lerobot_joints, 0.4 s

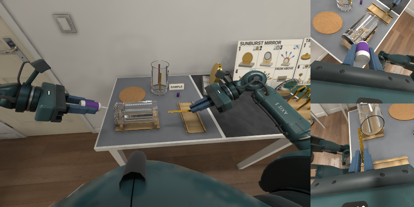R joints 15 55 -6 115 -71 82 -54, 386 -209 133, 5 82 -58, 100 -6 0, 9. L joints 107 80 -102 132 -70 44 -20, 385 164 200, 31 -69 -65, -91 -41 0, 31. Torso joints 334. Base. Head -8 45. Camera 109 -11 464, 70 -10 -71, -14 -99 0
{"right_j1.pos": 15.3, "right_j2.pos": 55.2, "right_j3.pos": -5.8, "right_j4.pos": 114.6, "right_j5.pos": -71.3, "right_j6.pos": 82.3, "right_j7.pos": -54.0, "right_grip.pos": 8, "left_j1.pos": 106.8, "left_j2.pos": 80.4, "left_j3.pos": -102.0, "left_j4.pos": 132.5, "left_j5.pos": -69.7, "left_j6.pos": 43.9, "left_j7.pos": -20.2, "left_grip.pos": 28, "t1.pos": 333.9, "forward.pos": 0.0, "left.pos": 0.0, "turn_left.pos": 0.0, "pan.pos": -8.1, "tilt.pos": 45.2}

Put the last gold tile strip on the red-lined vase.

{"right_j1.pos": 34.0, "right_j2.pos": 43.9, "right_j3.pos": -20.6, "right_j4.pos": 114.1, "right_j5.pos": -81.0, "right_j6.pos": 81.7, "right_j7.pos": -39.1, "right_grip.pos": 7, "left_j1.pos": 107.0, "left_j2.pos": 81.0, "left_j3.pos": -101.7, "left_j4.pos": 132.8, "left_j5.pos": -69.2, "left_j6.pos": 44.4, "left_j7.pos": -20.5, "left_grip.pos": 23, "t1.pos": 333.6, "forward.pos": 0.0, "left.pos": 0.0, "turn_left.pos": 0.0, "pan.pos": -8.0, "tilt.pos": 45.1}
